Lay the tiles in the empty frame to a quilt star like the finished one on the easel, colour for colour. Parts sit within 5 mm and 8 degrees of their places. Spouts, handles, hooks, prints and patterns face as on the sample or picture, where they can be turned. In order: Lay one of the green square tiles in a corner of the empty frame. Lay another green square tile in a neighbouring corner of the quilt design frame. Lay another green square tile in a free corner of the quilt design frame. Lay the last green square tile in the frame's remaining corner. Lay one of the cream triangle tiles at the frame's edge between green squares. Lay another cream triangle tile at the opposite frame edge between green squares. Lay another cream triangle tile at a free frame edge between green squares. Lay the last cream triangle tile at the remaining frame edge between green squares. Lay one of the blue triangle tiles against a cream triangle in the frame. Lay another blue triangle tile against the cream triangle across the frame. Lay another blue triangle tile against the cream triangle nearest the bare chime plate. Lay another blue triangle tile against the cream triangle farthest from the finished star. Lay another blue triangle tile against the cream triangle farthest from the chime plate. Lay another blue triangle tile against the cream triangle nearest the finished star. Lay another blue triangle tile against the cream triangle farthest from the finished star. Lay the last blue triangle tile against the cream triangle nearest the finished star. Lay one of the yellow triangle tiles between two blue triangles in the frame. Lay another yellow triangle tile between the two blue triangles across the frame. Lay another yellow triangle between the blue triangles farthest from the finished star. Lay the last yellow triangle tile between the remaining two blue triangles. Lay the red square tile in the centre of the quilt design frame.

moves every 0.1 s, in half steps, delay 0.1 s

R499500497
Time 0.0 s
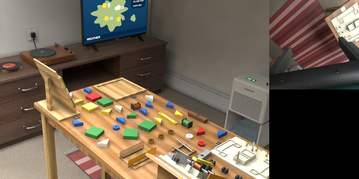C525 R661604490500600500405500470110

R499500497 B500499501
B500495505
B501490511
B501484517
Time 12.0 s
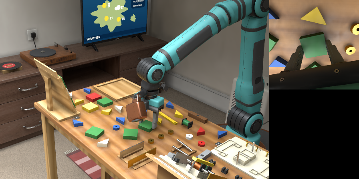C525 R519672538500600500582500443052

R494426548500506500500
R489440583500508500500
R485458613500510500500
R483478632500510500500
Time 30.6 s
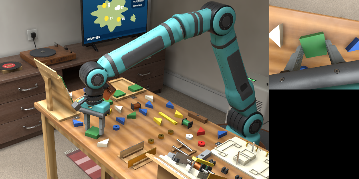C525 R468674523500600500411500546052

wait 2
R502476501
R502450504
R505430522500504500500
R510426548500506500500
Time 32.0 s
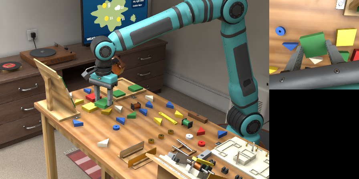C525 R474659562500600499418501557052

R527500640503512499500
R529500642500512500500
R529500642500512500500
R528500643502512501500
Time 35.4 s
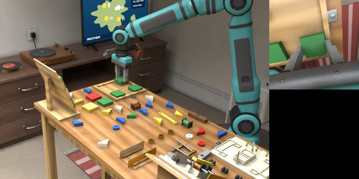C525 R489671644501600500435501576052

R501508505
hold
hold
hold
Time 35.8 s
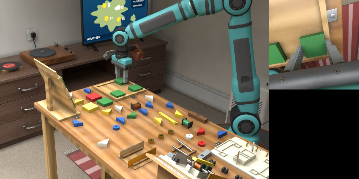C525 R489672645501600500435501576052

R502500501500500500515
hold
hold
hold
hold
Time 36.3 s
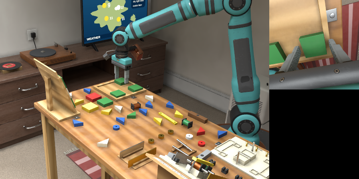C525 R489672645501600500435501576067

hold
R503478499
R501458494
R494444468
R485448437499498502500
R472462401
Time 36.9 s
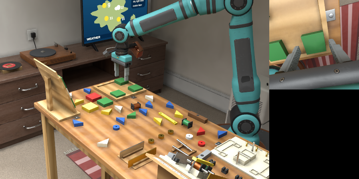C525 R488666643501600500435501576067

R466476376
R462488362500498500500
R459494356
R460498354
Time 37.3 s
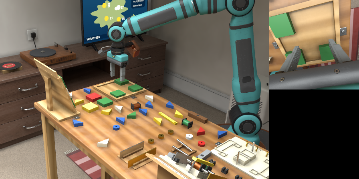C525 R483662624501600500434500576067

R460504354499498502500
R460510354
R462516359
R469526385498498499500
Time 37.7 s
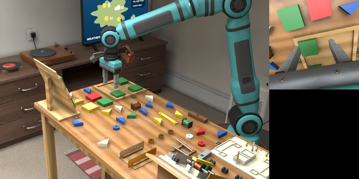C525 R476663601500600501434500575067

R479530419
R489526456
hold
R500506493499498502500
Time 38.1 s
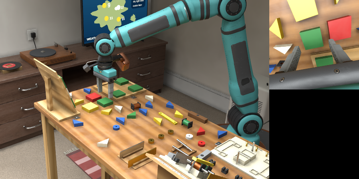C525 R472667588501600500433501575067

hold
hold
hold
R504512498
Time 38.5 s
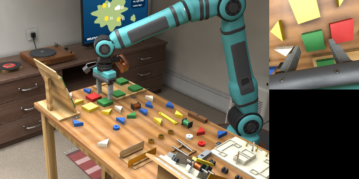C525 R472667588500600500433500574067

R505526499
R505536499
R505538499
R503528499
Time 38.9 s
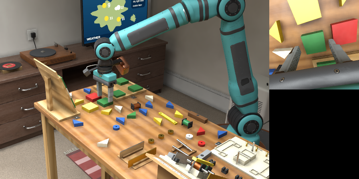C525 R472672588500600500433500574067

R501518498
hold
hold
hold
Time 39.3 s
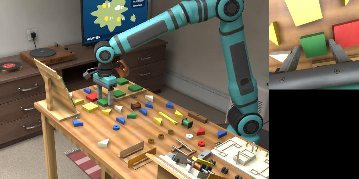C525 R472674587500600500433500574067

R503502499500500500475
hold
hold
hold
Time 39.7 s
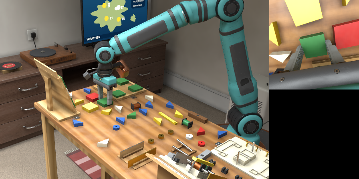C525 R472674587501600500433500574052

R502500501
hold
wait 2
R503474499
R503450502
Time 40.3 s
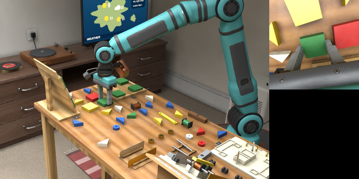C525 R472673588501600500433501574052

R500428519
R499426544
R494440579500502500500
R491458607
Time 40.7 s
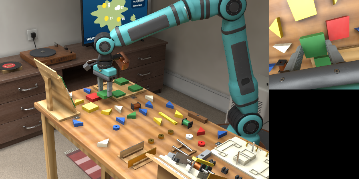C525 R472662593501600500433501574052

R491478626
R491494635502504501500
R491510635
R490524628
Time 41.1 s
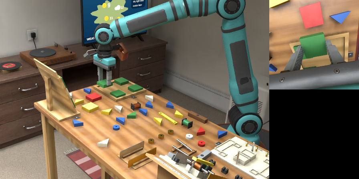C525 R470660611500600499434501575052

R493534599
R495538565502502501500
R499530532
hold
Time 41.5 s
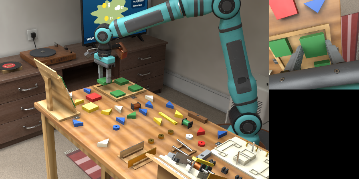C525 R469665627500600500435500576052

hold
hold
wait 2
R503504499
R501508498
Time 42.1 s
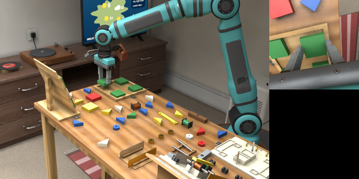C525 R469666627500600500435500576052

R501512498
R501514498
R503514499
R503516499
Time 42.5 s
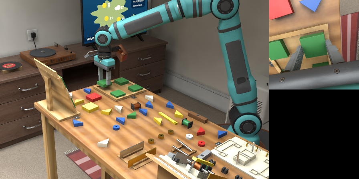C525 R469668627500600500435500576052

R503516499
R502516501
R502514501
R500512500
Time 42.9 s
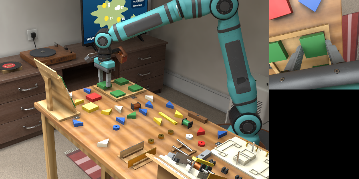C525 R469671627500600500435500576052

R496510500
hold
R498504499
hold
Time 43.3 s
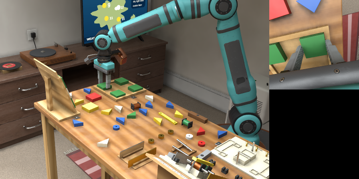C525 R468672627501600500435500576052

hold
R503500499500500500500
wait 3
R503500499500500500515
hold
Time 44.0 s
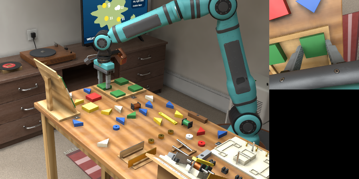C525 R468672627501600501435500576065

hold
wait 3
R500478500499498502500
R496456495499498502473
R473444479494494506500
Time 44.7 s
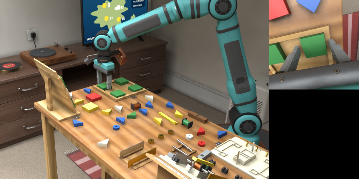C525 R468671627501600500435500576067

R448446459492488509500
R416464437488484512500
R397476423486480515500
R385488416483480516500
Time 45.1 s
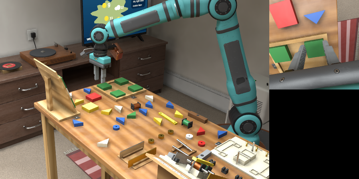C525 R459663621496600496430500572040

R381496411483480516500
R379506410483480516500
R384514413483480516500
R408524428486482512500
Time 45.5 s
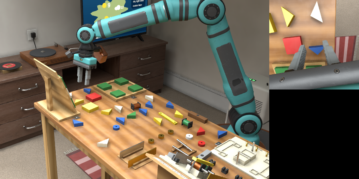C525 R440662607489599486423500563040

R437528450487486511500
R466524472
hold
hold
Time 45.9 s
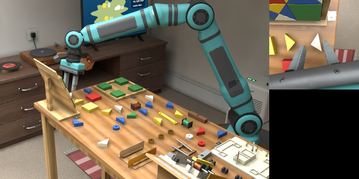C525 R429666599486597479418500557040

hold
hold
R503514499
R503526499500502500500
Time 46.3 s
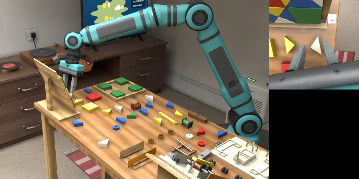C525 R429667599485597479418500557040

R503536499
R503536499
R503526499
R503516499
